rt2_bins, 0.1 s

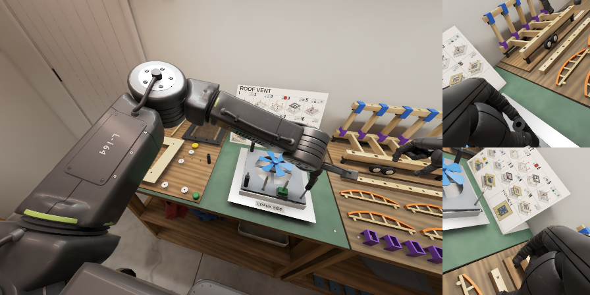R 525 -406 228, 0 0 -100, 87 50 0, 24, tips 13 14 105, 13 65 106, 5 37 62, -8 33 56, -18 32 50. L 452 -175 178, -8 -25 -96, -93 38 -2, 4, tips 13 -28 105, 13 -51 106, 5 -37 57, -8 -35 51, -18 -34 46. Base. Camera 134 19 541, 71 19 -68, 26 -97 0

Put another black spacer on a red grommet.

0 128 128 128 128 128 128 178 128 128 128 128 128 128 128 128 128 128 128 128 128 128 128 128 128 118 128 128 128 255 128 128 128 128 128 128 128 128 128 128 128 128 128 128 128 128 128 128
